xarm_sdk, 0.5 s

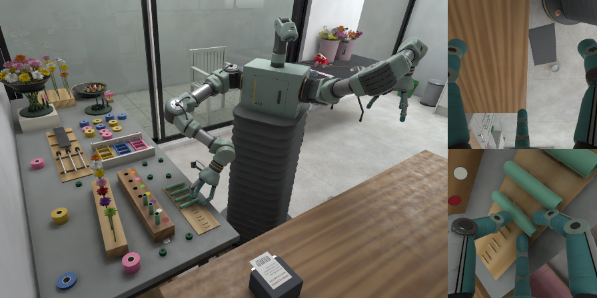R 526 -137 27, 54 -29 -79, -69 37 -62, 34, tips 0 -25 147, 21 12 147, -22 12 146. L 47 504 405, 0 0 -100, 0 -100 0, 142, tips 0 82 147, 71 -41 147, -71 -41 147. Base. Camera 1363 370 858, -78 -36 -51, -44 90 4
right.set_servo_cartesian([525.8, -136.7, 27.2, -141.9, 0.1, -118.2])
right.set_gripper_position(201)
right.move_thumb(0.0, -25.3, 146.7)
right.move_index(21.2, 11.8, 146.7)
right.move_middle(-21.6, 12.3, 146.3)
left.set_servo_cartesian([47.4, 503.8, 405.1, 179.9, 0.1, 0.0])
left.set_gripper_position(850)
left.move_thumb(0.0, 82.0, 146.6)
left.move_index(71.1, -41.0, 146.5)
left.move_middle(-71.1, -41.0, 146.5)
base.move(0.0, 0.0, 0.0)

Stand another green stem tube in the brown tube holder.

right.set_servo_cartesian([525.5, -136.3, 27.0, -141.9, 0.1, -118.4])
right.set_gripper_position(119)
right.move_thumb(0.0, -25.6, 146.8)
right.move_index(13.3, 7.7, 146.7)
right.move_middle(-9.8, 5.6, 144.7)
left.set_servo_cartesian([47.5, 503.9, 405.1, 179.9, 0.1, 0.0])
base.move(0.0, -0.1, 0.0)
